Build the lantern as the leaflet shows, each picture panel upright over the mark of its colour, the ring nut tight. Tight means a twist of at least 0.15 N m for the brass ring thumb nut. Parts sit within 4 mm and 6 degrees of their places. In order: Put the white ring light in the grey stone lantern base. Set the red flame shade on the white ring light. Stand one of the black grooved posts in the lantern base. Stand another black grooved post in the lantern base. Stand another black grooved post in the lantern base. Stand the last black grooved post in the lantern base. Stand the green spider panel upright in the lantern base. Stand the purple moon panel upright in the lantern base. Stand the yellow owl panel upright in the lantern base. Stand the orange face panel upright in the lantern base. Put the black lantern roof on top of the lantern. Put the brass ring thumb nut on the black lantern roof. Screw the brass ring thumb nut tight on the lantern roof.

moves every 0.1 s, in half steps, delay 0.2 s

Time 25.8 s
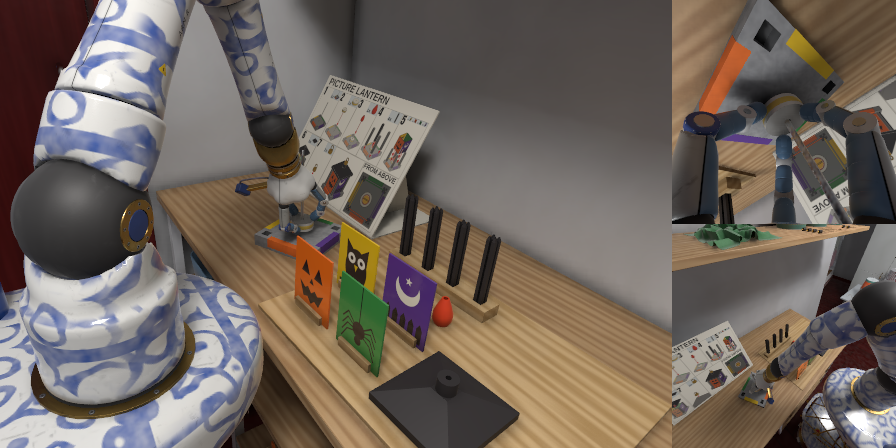C528 R490610464519589543535454581044t500468646i526515646m475514646e460487396

hold
hold
hold
R497482491t500503500i498499500m502499500
R493462483t500506500i496498500m504498500
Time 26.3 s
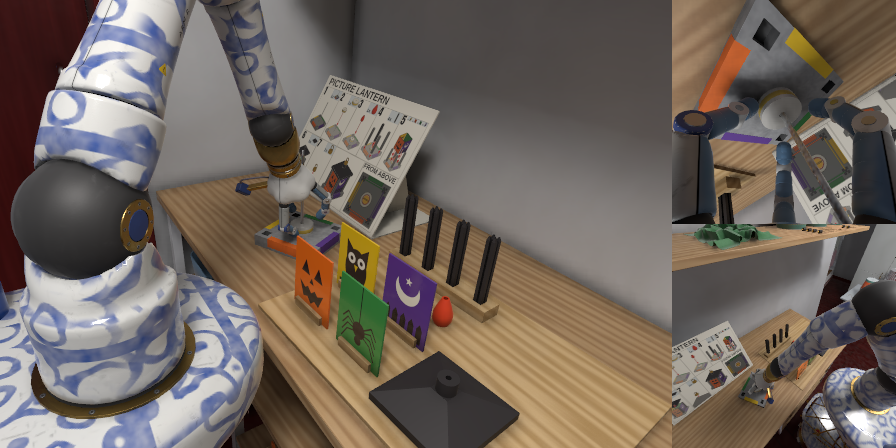C528 R490610464519589542535454581057t500463647i531518646m469518646e460487396

R488444472
R487434466499504502500t500505500i496498500m504498500
R492422458497514505500t500503499
R500414451493524510500t500508497i491495497m509494497
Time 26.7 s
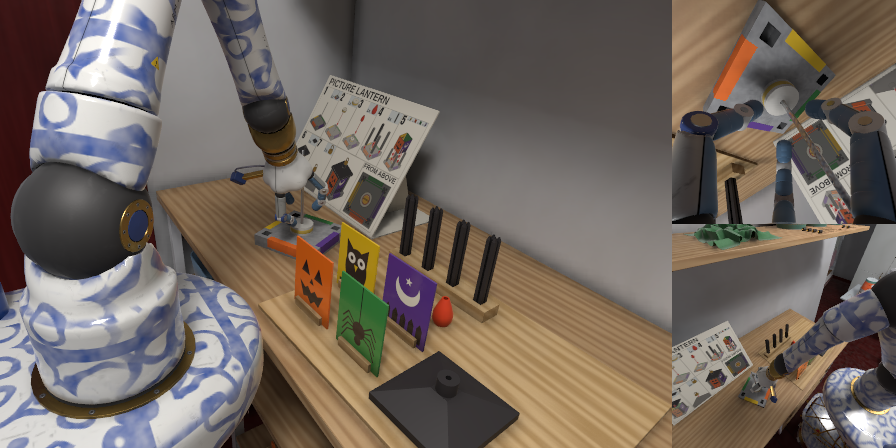C528 R488600459519589542536454581047t500469647i528516646m472516646e459479386

R513418446494530513500t500501500i499500500m501499500
R530430446493534514500t500505499i495497498m506497498
R549444444491538513500t500497502i503502502m497502502
R563456444492538512500t500497501
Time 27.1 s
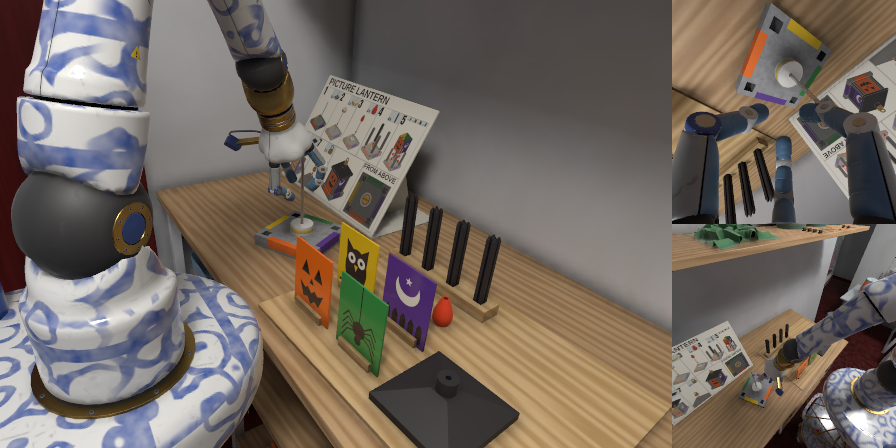C528 R490584448520591536555460573037t500473646i523514645m477513645e457472369

R574470446492538512500
R580484448493538510500
R582496452492538509500
R582504452493540507500
